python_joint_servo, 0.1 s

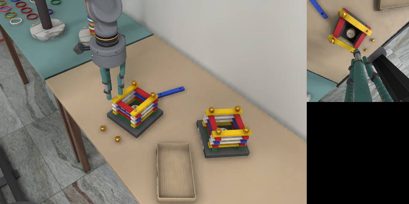R joints 22 -24 48 111 -5 24 0, 561 -39 145, 0 0 -100, -8 -100 0, 33. Torso joints 864. Camera 256 -592 760, 45 51 -73, 78 -63 4
arm.servo_j([0.378, -0.424, 0.845, 1.932, -0.092, 0.417, 0.004])
arm.gripper.move(0.033)
torso.move(0.864)

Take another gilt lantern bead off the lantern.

arm.servo_j([0.310, -0.357, 0.910, 1.658, -0.167, 0.662, -0.051])
